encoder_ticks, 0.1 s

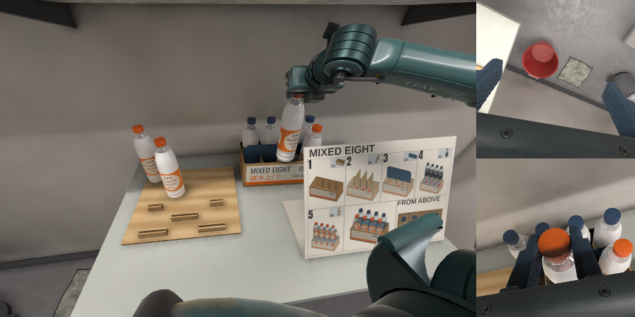R joints 131 72 -112 123 -121 76 69, 508 -358 348, 78 -24 -57, -30 -95 0, 30. L joints 31 115 -6 121 123 -100 26, 272 396 329, 0 0 -100, 0 100 0, 110. Torso joints 395. Base. Head -21 39. Camera 110 -32 515, 73 -28 -63, -36 -93 0
3538,2873,775,3445,666,2917,2837,30,2395,3362,1984,3426,3450,909,2343,110,395,0,0,2048,1806,2489

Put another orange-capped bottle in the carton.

3535,2909,776,3417,666,2890,2781,1,2398,3361,1981,3426,3449,908,2342,110,395,0,0,2048,1807,2489
